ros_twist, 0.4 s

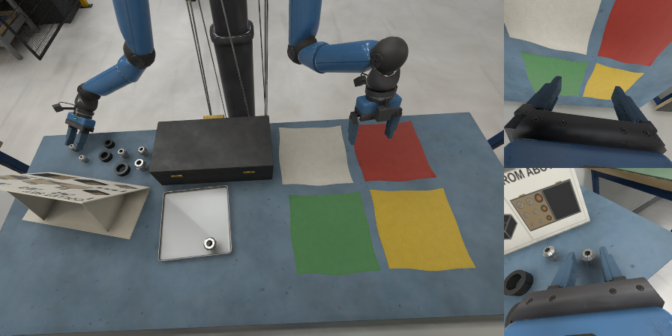R 233 -685 29, 75 -44 -50, -50 -86 0, 44. L 445 382 228, 32 11 -94, -2 99 11, 94. Base. Camera 806 29 788, -46 0 -89, 8 100 -4

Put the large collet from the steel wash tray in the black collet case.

right_twist: {linear: {x: -0.015, y: 0.012, z: 0.104}, angular: {x: 0.00, y: 0.00, z: 0.01}}
right_gripper: {position: 0.044}
left_twist: {linear: {x: 0.000, y: 0.000, z: 0.000}, angular: {x: 0.00, y: 0.00, z: 0.00}}
left_gripper: {position: 0.094}
cmd_vel: {linear: {x: 0.000, y: 0.000}, angular: {z: 0.000}}
